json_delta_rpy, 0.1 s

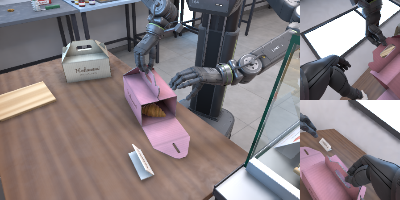R 641 11 155, 5 13 -99, 95 -31 1, 0, tips 12 34 104, 16 46 105, 4 44 105, -10 41 101, -23 42 92. L 692 163 154, 53 -49 -69, -50 48 -72, 67, tips 13 1 104, 17 -79 105, 3 -79 105, -10 -79 103, -23 -80 90. Base. Camera 1209 402 539, -66 -45 -60, -56 83 -1

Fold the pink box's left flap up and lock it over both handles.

{"right": {"position": {"x": -1.0, "y": -2.7, "z": 1.0}, "rotation": {"roll": 0.9, "pitch": -0.6, "yaw": 1.5}}, "left": {"position": {"x": -8.3, "y": 14.2, "z": -4.7}, "rotation": {"roll": -0.4, "pitch": -1.3, "yaw": 3.4}, "grip": 0.82}}
